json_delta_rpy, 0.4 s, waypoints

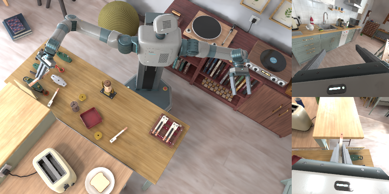R 335 -811 347, 51 -46 -73, -67 -74 1, 11. L 449 533 451, 94 12 -32, 23 -91 35, 128. Base. Camera 1186 -225 1945, -41 8 -91, 0 100 8

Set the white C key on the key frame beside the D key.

{"right": {"position": {"x": 81.9, "y": 138.7, "z": -1.1}, "rotation": {"roll": 0.4, "pitch": -0.1, "yaw": 1.7}, "grip": 0.00}, "left": {"position": {"x": 0.2, "y": 0.1, "z": -0.3}, "rotation": {"roll": 0.0, "pitch": -0.1, "yaw": 0.0}}, "base": {"forward": -0.1, "left": 0.2, "turn_left": 0.0}}
